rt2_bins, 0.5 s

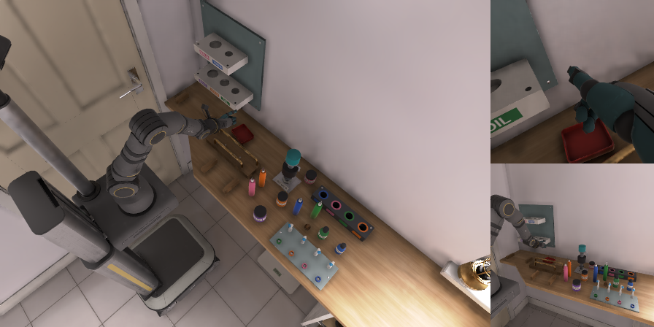R 569 56 177, 49 66 -57, 70 -68 -20, 0, tips 54 80 67, 19 51 76, 4 52 80. Base. Camera 24 -636 1223, 36 37 -86, 72 -69 1

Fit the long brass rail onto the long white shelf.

0 127 108 103 74 128 174 254 128 128 128 128 128 128 128 128 128 128 128 128
